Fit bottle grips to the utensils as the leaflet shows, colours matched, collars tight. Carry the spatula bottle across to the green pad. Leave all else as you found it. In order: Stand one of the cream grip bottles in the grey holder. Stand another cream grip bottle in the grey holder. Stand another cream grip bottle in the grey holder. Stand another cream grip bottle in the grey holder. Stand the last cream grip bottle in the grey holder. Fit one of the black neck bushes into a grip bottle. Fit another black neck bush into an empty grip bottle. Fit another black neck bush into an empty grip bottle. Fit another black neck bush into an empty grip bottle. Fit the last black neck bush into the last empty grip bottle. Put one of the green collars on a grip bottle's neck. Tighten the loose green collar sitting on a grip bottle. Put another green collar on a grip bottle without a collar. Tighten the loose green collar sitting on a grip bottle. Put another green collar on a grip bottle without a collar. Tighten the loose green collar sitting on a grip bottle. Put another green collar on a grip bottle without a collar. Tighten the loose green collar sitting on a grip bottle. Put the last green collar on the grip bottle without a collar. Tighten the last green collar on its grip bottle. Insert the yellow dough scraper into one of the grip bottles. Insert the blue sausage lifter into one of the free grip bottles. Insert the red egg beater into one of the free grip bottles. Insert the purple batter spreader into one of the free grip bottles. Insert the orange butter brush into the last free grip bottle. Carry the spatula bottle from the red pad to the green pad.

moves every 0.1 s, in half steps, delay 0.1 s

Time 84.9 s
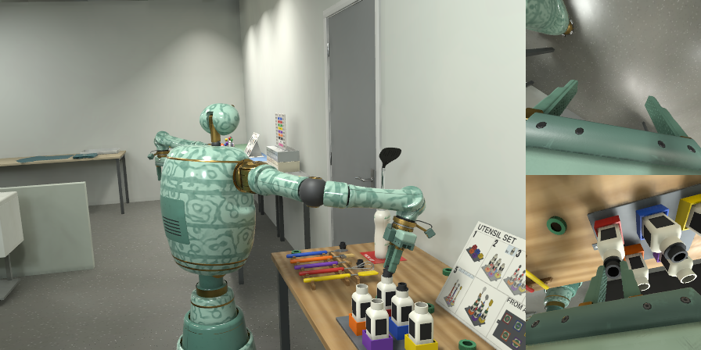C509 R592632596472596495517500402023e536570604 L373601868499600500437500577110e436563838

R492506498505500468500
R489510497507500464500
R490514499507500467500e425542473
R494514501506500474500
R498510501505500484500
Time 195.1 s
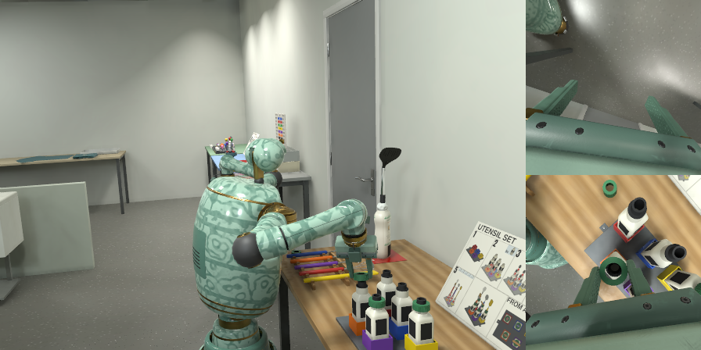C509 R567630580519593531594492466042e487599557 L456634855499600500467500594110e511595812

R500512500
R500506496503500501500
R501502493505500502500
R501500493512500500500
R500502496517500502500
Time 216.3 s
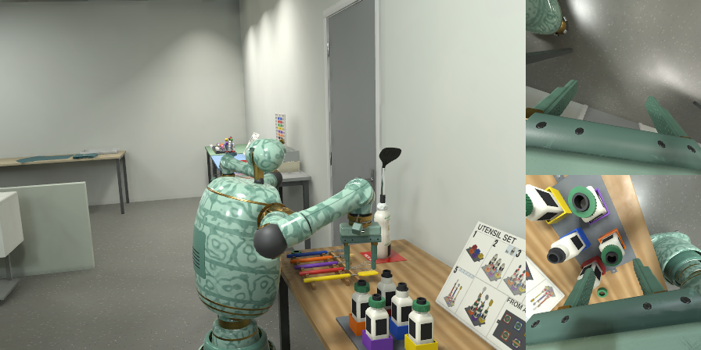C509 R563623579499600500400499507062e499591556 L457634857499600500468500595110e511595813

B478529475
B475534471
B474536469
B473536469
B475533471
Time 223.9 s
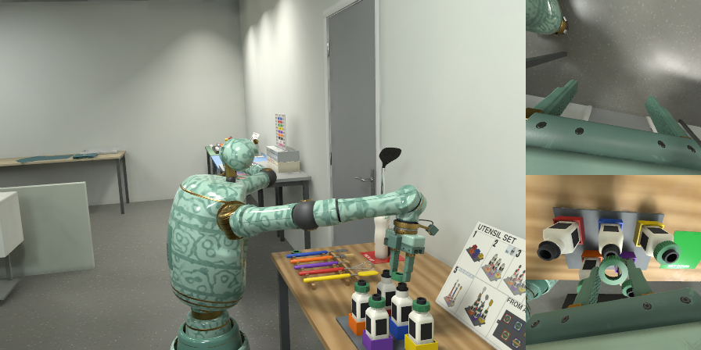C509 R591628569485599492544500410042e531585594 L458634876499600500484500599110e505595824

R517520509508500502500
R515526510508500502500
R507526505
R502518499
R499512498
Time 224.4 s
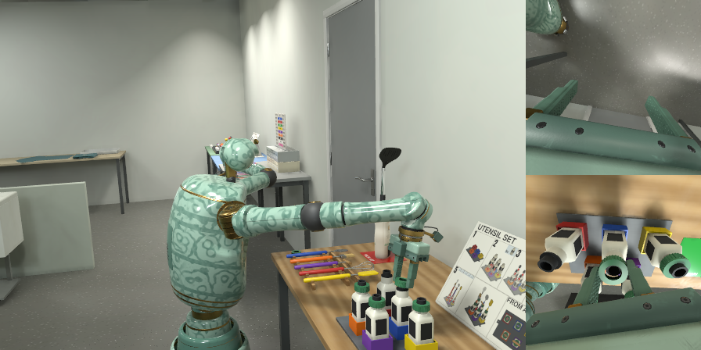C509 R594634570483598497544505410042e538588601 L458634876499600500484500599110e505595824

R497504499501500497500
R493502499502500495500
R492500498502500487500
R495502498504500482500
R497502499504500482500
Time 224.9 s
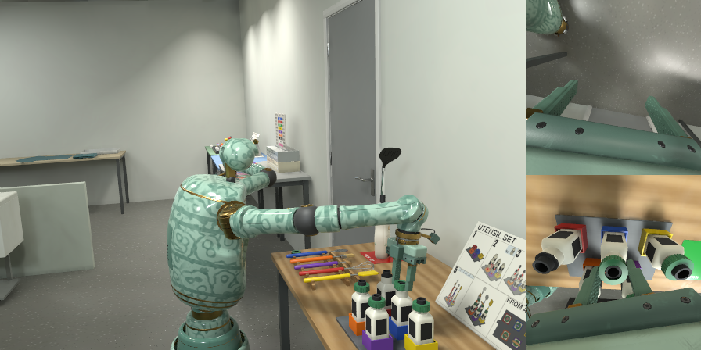C509 R593635570491600498545502411042e529589591 L458634876499600500484500599110e505595824

R500504500505500484500
R501504502504500479500
R500504500504500475500
R502502499504500482500
R503502501502500495500
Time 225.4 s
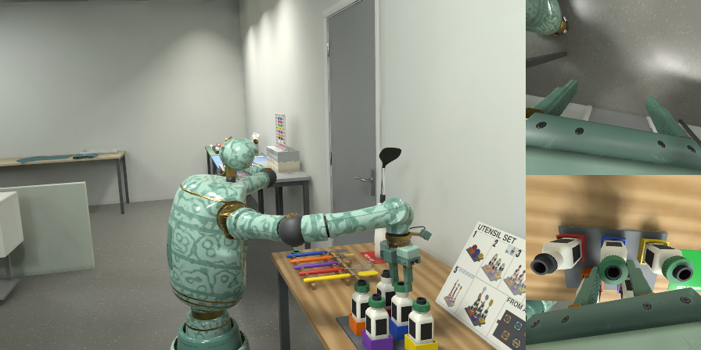C509 R593636570509600501545497411042e518593581 L458634876499600500484500599110e505595824

R504504503499500510500
R498504501496500518500
R497500499498500513500
hold
hold
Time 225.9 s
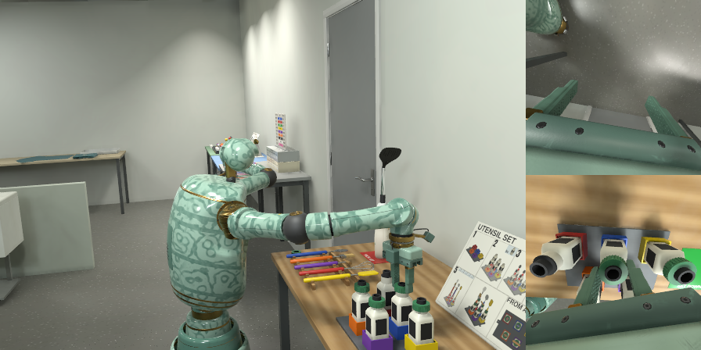C509 R594637570501600500545500411042e523592585 L458634876499600500484500599110e505595824

hold
R498502501499516503500
R498504501499536503500
R497504499501568502500
R497504499500596500500
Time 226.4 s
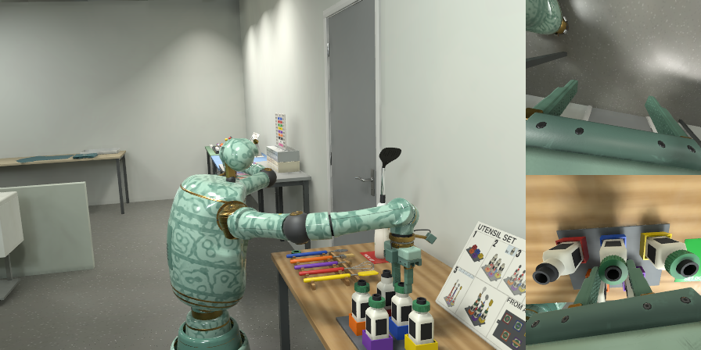C509 R594637570500600500511500401042e524592585 L458634876499600500484500599110e505595824

R497504499500612500500
R497504499501616502500
R499504498503616501500
R498504501501616502500
R498504501500616500500
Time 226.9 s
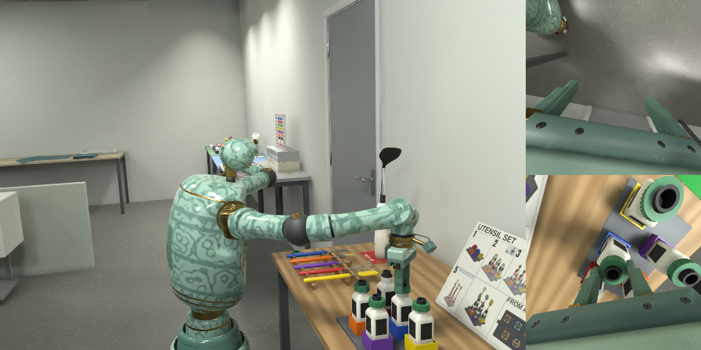C509 R594637570500600500427500432042e524594586 L458634876499600500484500599110e505595824

R498504501500616500500
R497504499502616499500
R499504498503616501500
R499506498503616501500
R498506501501616502500
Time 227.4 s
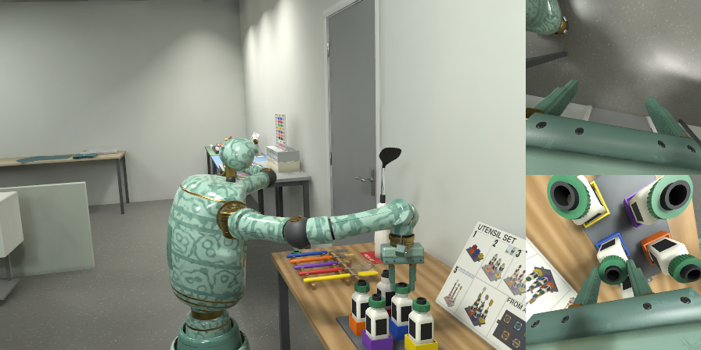C509 R594637570500600500404500529042e524595586 L458634876499600500484500599110e505595824

R498506501500616500500
R497506499500616500500
R497506499503616501500
R497506499503618501500
R498506501501616502500
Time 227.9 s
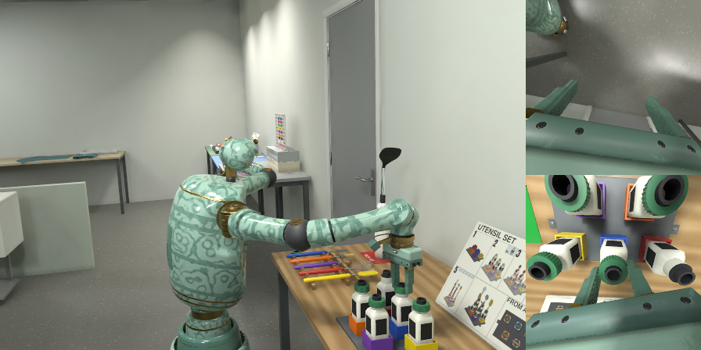C509 R594637570501600500488501599042e524598585 L458634876499600500484500599110e505595824

R498506501501612502500
R498506501503602501500
R498506501502586499511
R498506501503552501500
hold
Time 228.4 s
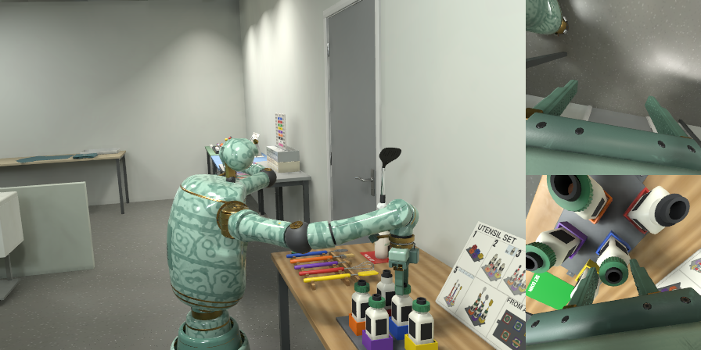C509 R594638570500600500555500584053e525600586 L458634876499600500484500599110e505595824

R500498500500502500500
R498498501500492500500
R498498501500454500500
R500500500500412500500
R499500498499390498500
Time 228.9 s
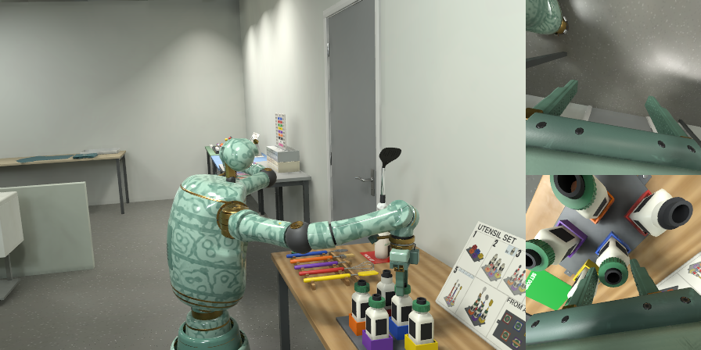C509 R594638570500600500526500597053e525599586 L458634876499600500484500599110e505595824

R499498498499386498500
R499498498498384501500
R500498500498384501500
R498500501500386500500
R497498499500386500500
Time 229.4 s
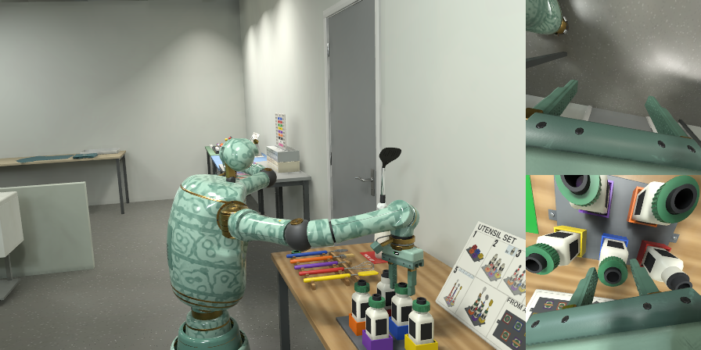C509 R594638570500600500429500571053e524597585 L458634876499600500484500599110e505595824

R499498498500386500500
R500498500499386498500
R500500500499386498500
R498498501498386501500
R500498500498386501500
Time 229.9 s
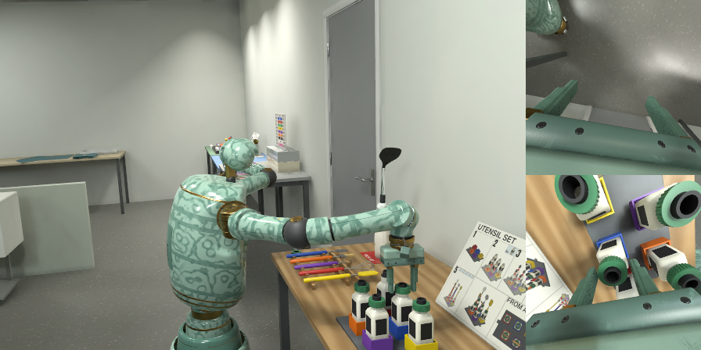C509 R594638570500600500403500475053e524595585 L458634876499600500484500599110e505595824

R500498500500386500500
R499500498500386500500
R497500499499384498500
R498498501499386498500
R500498500500386500500
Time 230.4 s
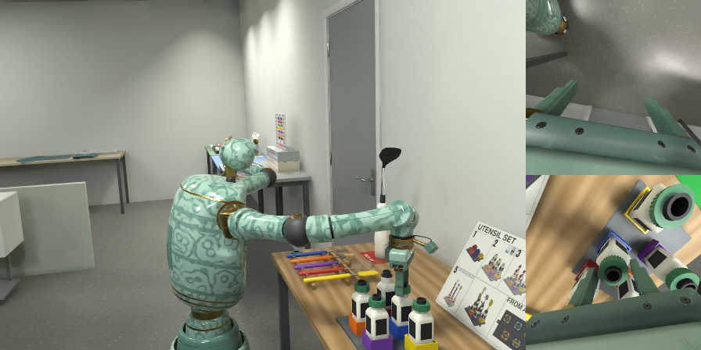C509 R594638570500600500483500401053e523593585 L458634876499600500484500599110e505595824

R500498500500384500500
R500500500500386500500
R497500499500386500500
R499498498498386501500
R500498500497386499500
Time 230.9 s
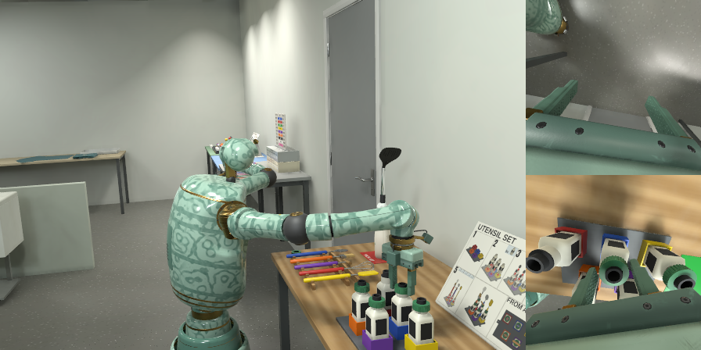C509 R594638570500600500570500428053e523592585 L458634876499600500484500599110e505595824

R500498500500386500500
R497500499500386500500
R498500501500386500500
R498498501500390500500
R500498500500400500460
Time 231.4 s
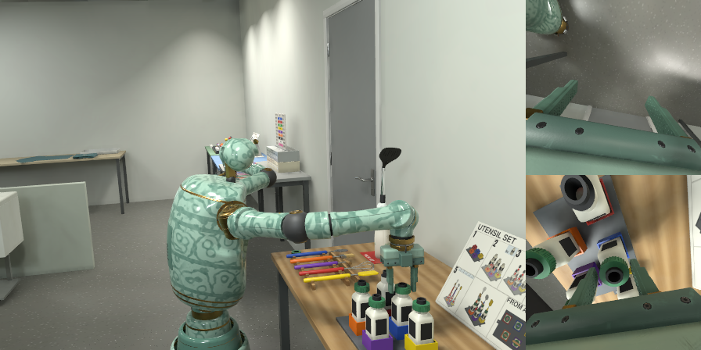C509 R594638570500600500597500522053e523590585 L458634876499600500484500599110e505595824

R499498498500436500460
R499500498500474500460
hold
hold
hold
hold
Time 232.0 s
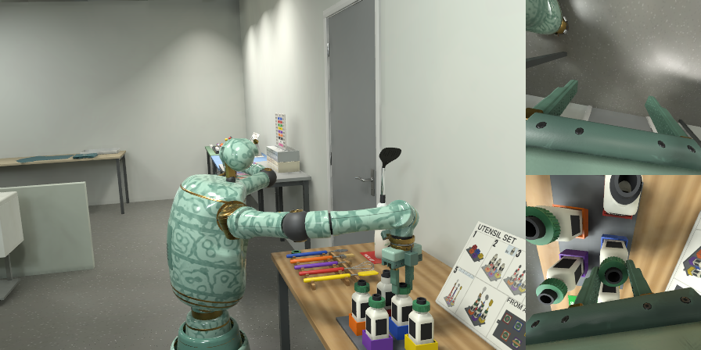C509 R594638570500600500587500549041e523590585 L458634876499600500484500599110e505595824

R500500500500546500500
R500500500500592500500
R498500501500612500500
R497500499500612500500
R497500499502614499500
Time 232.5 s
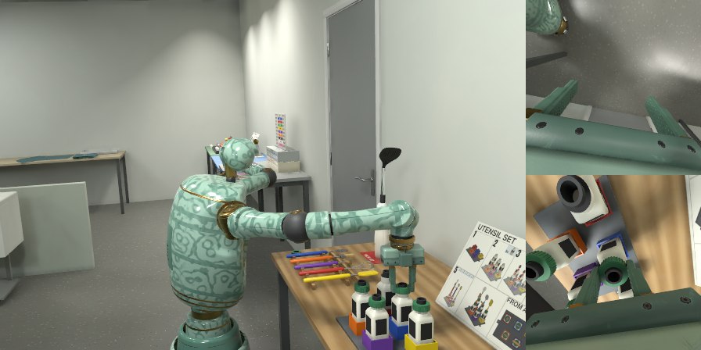C509 R594638570500600500598500479041e523591585 L458634876499600500484500599110e505595824

R497500499502616499500
R498500501501616502500
R498500501501614502500
R498500501501614502500
R497500499502616499500
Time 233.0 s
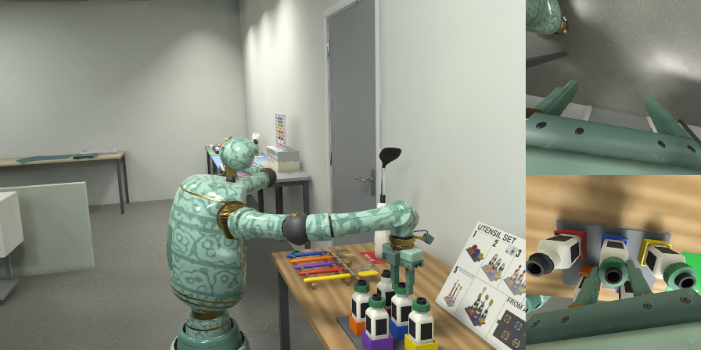C509 R594638570500600500530500405041e523593585 L458634876499600500484500599110e505595824

R497500499502614499500
R498502501501614502500
R498502501501614502500
R498502501501614502500
R498502501503616501500
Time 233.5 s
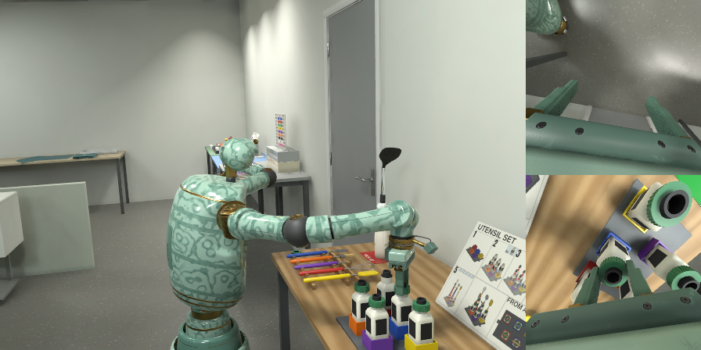C509 R594638570500600500433500426041e523594585 L458634876499600500484500599110e505595824

R498502501503614501500
R498502501502614499500
R498502501500614500500
R499502503503614501500
R501502502503614501500
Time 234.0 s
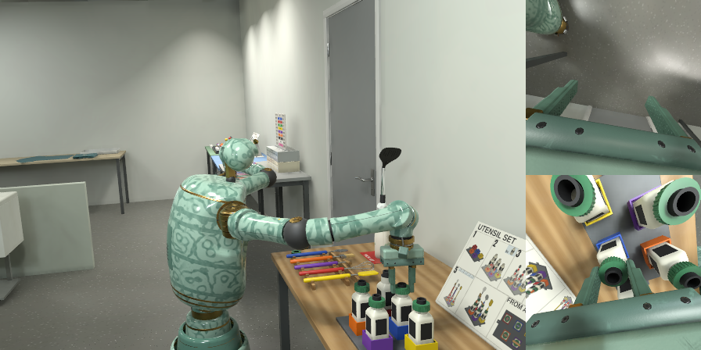C509 R594638570500600500402500520041e524596585 L458634876499600500484500599110e505595824

R499502503502616499500
R498502501502614499500
R500502500502614499500
R500502500503614501500
R500502500503614501500e501500502
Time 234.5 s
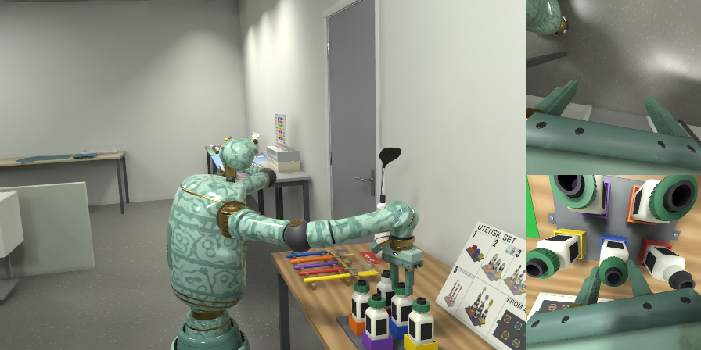C509 R594638570500600500468500595041e524598586 L458634876499600500484500599110e505595824

R498502501502614499500
R498502501500610500500
R500502500500596500512
R500502500500560500500
hold
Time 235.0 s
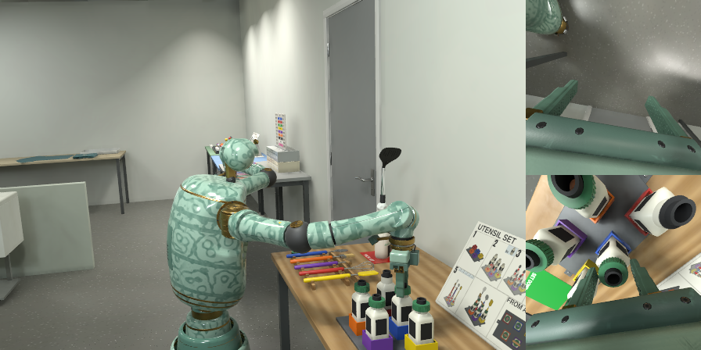C509 R594639570500600499552501585053e525599586 L458634876499600500484500599110e505595824

hold
R498498501502492499500
R500498500500454500500
R499500498500412500500
R498500501500390500500
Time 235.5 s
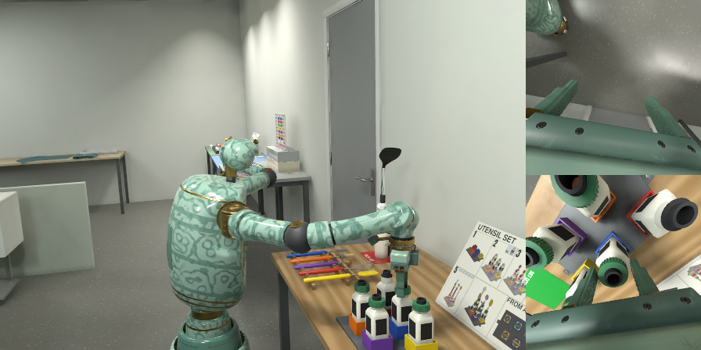C509 R594639570500600500523500597053e524598585 L458634876499600500484500599110e505595824

R497498499500386500500
R500498500498384501500
R500498500498386501500
R500498500500386500500
R499498498500386500500
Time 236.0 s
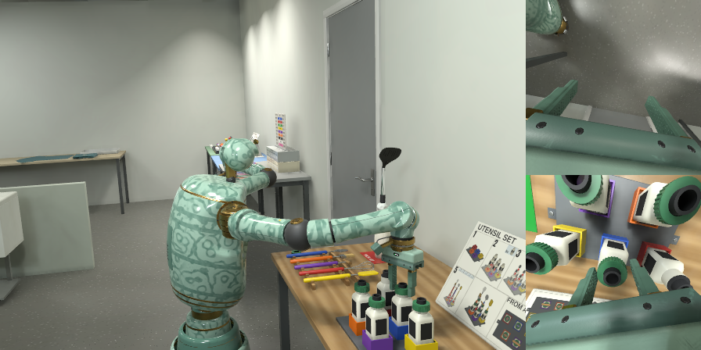C509 R594639570500600500427500569053e524596585 L458634876499600500484500599110e505595824

R499500498499386498500
R498500501499384498500
R498498501500386500500
R500498500498386501500
R500498500500386500500
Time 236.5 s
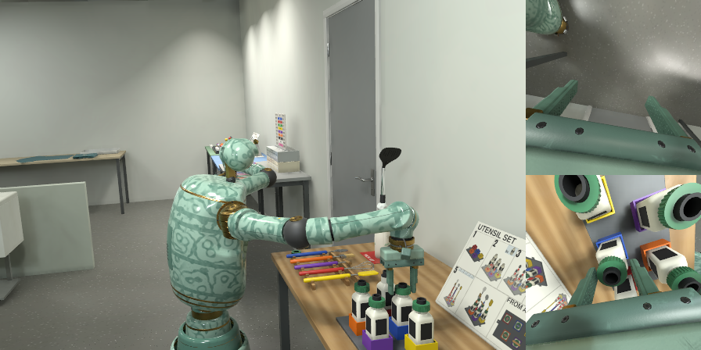C509 R594639570500600500404500472053e524595585 L458634876499600500484500599110e505595824

R499500498500386500500
R499498498499386498500
R500498500499386498500
R498498501500384500500
R498500501498386501500
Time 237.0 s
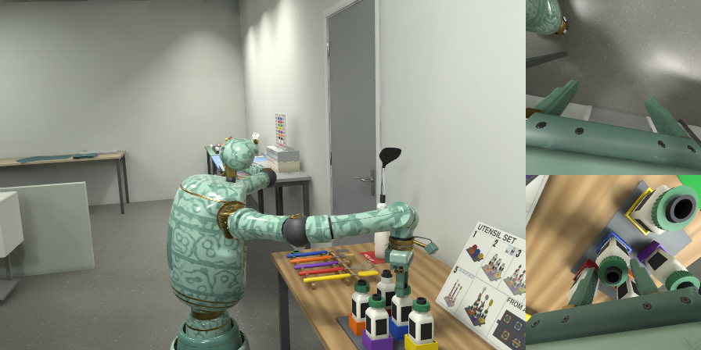C509 R594639570500600500486500401053e523593585 L458634876499600500484500599110e505595824

R499500498498386501500
R499498498500386500500
R500498500500384500500
R498500501500388500500
R498498501500408500500
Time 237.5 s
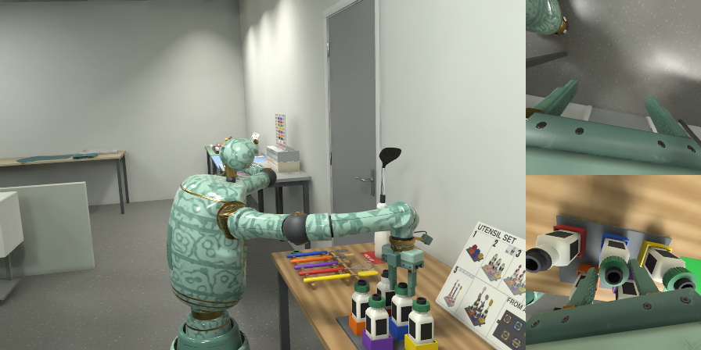C509 R594639570500600500571500430053e523592585 L458634876499600500484500599110e505595824

R499498498500434500460
R499498498500464500460
R500500500500484500460
R498500501500496500490
R498500501500500500490
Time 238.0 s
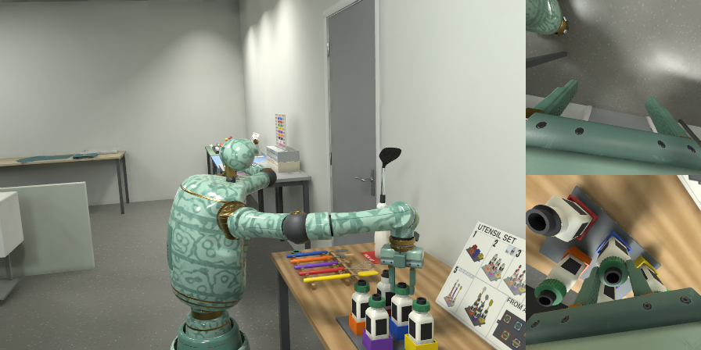C509 R594639570500600500590500456042e523591585 L458634876499600500484500599110e505595824

R498500501500500500490
hold
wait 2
R500500500502546499500
R500500500502594499500
R500500500502614499500
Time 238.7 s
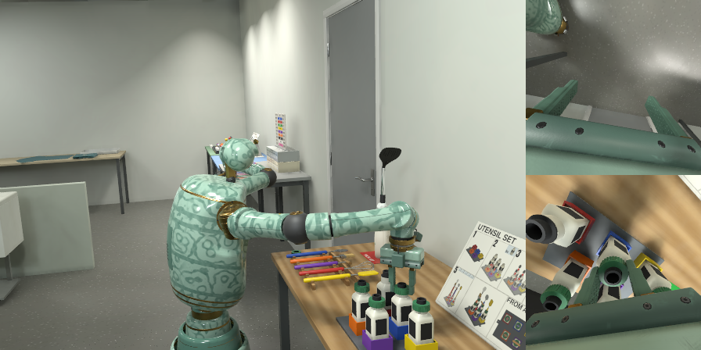C509 R594639570500600500571500430042e523592585 L458634876499600500484500599110e505595824

R498500501502614499500
R498500501502614499500
R498500501500616500500
R500500500500614500500
R500502500502614499500
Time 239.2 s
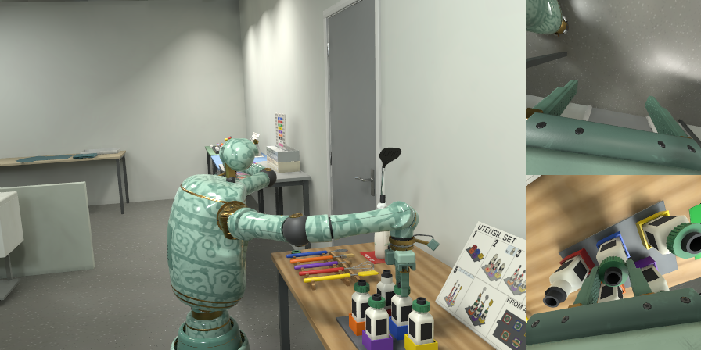C509 R594639570500600500466500406042e523593585 L458634876499600500484500599110e505595824

R498502501502614499500
R498500501502614499500
R498502501503614501500
R500502500503616501500
R498502501501614502500
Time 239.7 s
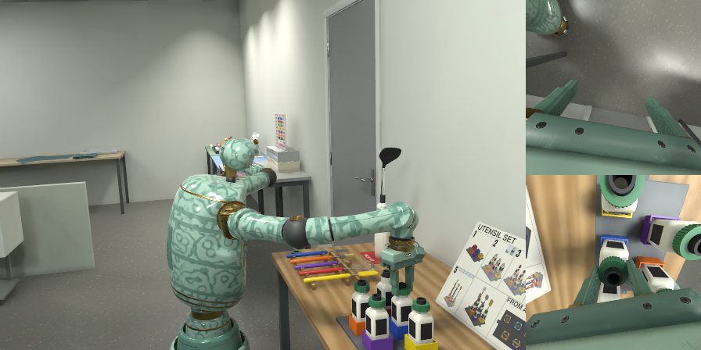C509 R594639570500600500404500472042e524595585 L458634876499600500484500599110e505595824

R498502501500610500500
R498502501500596500500
R497502499503578501500
R497502499503570501500
R498502501501566502500
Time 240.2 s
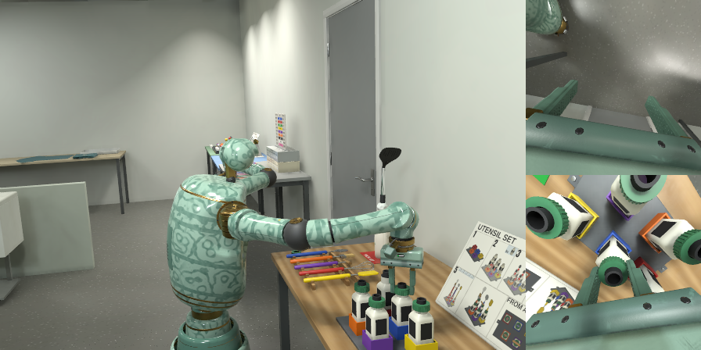C509 R594639570501600500414501551042e524597585 L458634876499600500484500599110e505595824

R498502501501568502500
R498502501501566502500
R497502499502552499500
R497500499500534500500
R498498501500496500500
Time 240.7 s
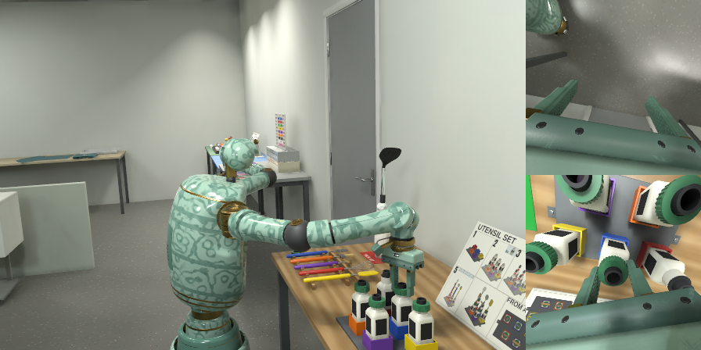C509 R594639570500600500447500585043e524598585 L458634876499600500484500599110e505595824

hold
R500498500
hold
hold
R500498500500500500520
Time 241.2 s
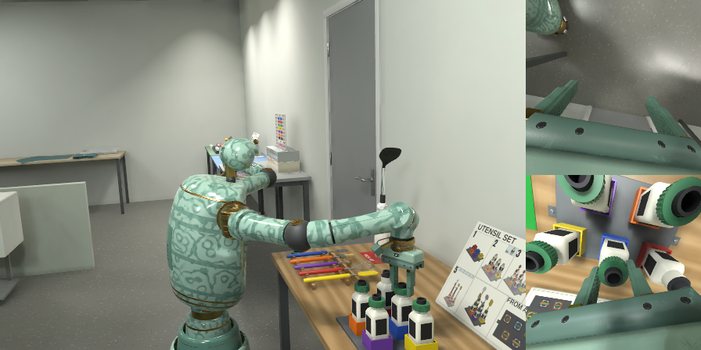C509 R594639570500600500442500581042e524597585 L458634876499600500484500599110e505595824

hold
hold
R497500499
R497498499
R498476501
